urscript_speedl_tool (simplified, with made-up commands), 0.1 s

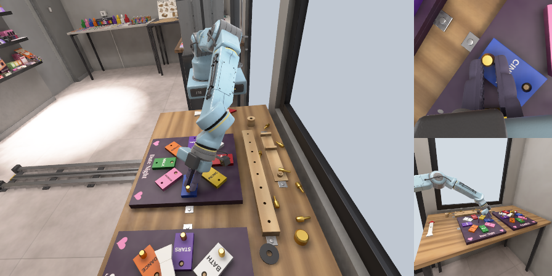R -87 436 339, -41 79 -45, -72 2 69, 12. Base. Camera 471, -6 62 78, 99 10 0

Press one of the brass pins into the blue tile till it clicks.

speedl(in_tool([-0.022, 0.000, 0.036, 0.00, 0.00, 0.00]), a=5)
rq_move(232)
set_base([0.000, 0.000, 0.00])
